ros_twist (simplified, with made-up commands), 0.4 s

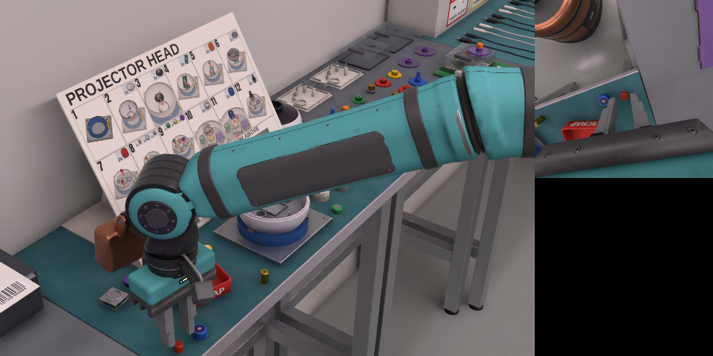R 558 345 37, 0 -1 -100, 2 100 -1, 24. Camera -72 837 803, 57 -61 -55, -73 -69 1

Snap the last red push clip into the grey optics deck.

twist: {linear: {x: 0.000, y: 0.000, z: -0.035}, angular: {x: 0.00, y: 0.00, z: 0.00}}
gripper: {position: 0.024}
